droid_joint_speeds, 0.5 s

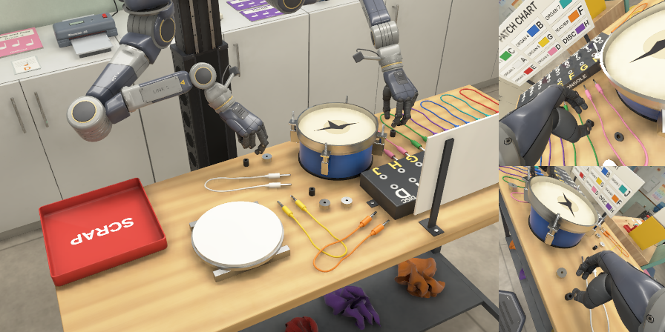R joints 59 61 -106 132 34 -70 50, 346 -74 67, -4 7 -100, 87 49 0, 26, tips 15 27 124, 24 67 125, 6 68 125, -10 40 62, -22 39 56. L joints 85 89 -109 108 70 -37 28, 452 330 63, -1 -8 -100, -99 11 0, 27, tips 15 -26 124, 24 -68 126, 6 -68 125, -10 -41 61, -21 -39 56. Torso joints 596. Base. Camera 1361 -614 866, -71 37 -60, 50 86 -6

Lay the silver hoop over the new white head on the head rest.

[-0.89, -0.10, 0.88, -0.32, -0.08, -0.55, 1.10, 0.72, 0.000, 0.000, 0.000, 0.000, 0.000, 0.000, 0.000, 0.000, 0.000, 0.000, 0.000, 0.007, 0.001, 0.000, 0.005, 0.03, 0.03, 0.42, 0.04, 0.93, -0.18, -0.21, 0.73, 0.000, 0.000, 0.000, 0.000, 0.002, -0.002, 0.000, 0.000, 0.000, 0.000, -0.001, 0.009, 0.002, 0.001, 0.002, -0.001, 0.000, 0.000, 0.000]
